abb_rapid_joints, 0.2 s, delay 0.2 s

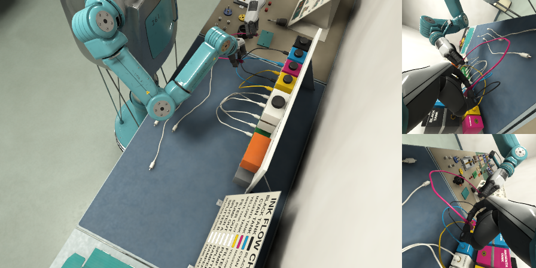R joints 42 12 -51 112 36 -78 -28, 432 38 162, 42 -3 -91, 8 100 0, 2, tips 19 34 107, 21 56 107, 7 45 63. L joints 29 54 -32 111 92 -56 -72, 442 190 156, 41 -21 -89, 8 98 -20, 1, tips 18 -35 106, 19 -57 108, 7 -45 63. Torso joints 393. Base. Camera 513 -740 1088, -11 42 -90, 93 36 6
T_ROB_R: MoveAbsJ [41.8,12.4,-51.4,111.8,35.7,-78.4,-28.1], vmax, fine, tool0;
T_ROB_R: g_MoveTo 1.7;
T_ROB_R: Set_thumb [18.9,34.2,106.5];
T_ROB_R: Set_index [21.2,56.4,107.5];
T_ROB_R: Set_middle [6.7,45.4,62.9];
T_ROB_L: MoveAbsJ [29.4,54.4,-32.3,111.1,92.3,-55.5,-72.3], vmax, fine, tool0;
T_ROB_L: g_MoveTo 1.2;
T_ROB_L: Set_thumb [18.4,-34.6,105.8];
T_ROB_L: Set_index [19.3,-56.8,107.6];
T_ROB_L: Set_middle [6.5,-44.8,62.7];
Set_torso [393.1];
Set_base [0.0,0.0,0.0];

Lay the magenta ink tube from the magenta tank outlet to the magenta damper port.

T_ROB_R: MoveAbsJ [50.2,10.1,-50.6,94.5,43.3,-71.2,-36.3], vmax, fine, tool0;
T_ROB_R: g_MoveTo 0.0;
T_ROB_R: Set_thumb [20.9,43.2,102.5];
T_ROB_R: Set_index [21.3,46.4,100.5];
T_ROB_R: Set_middle [6.8,45.5,62.9];
T_ROB_L: MoveAbsJ [35.2,41.1,-37.1,89.4,90.9,-56.9,-85.4], vmax, fine, tool0;
T_ROB_L: g_MoveTo 0.0;
T_ROB_L: Set_thumb [19.5,-44.1,101.3];
T_ROB_L: Set_index [20.7,-45.5,100.1];
T_ROB_L: Set_middle [6.6,-44.6,62.8];
Set_base [0.0,0.1,0.0];
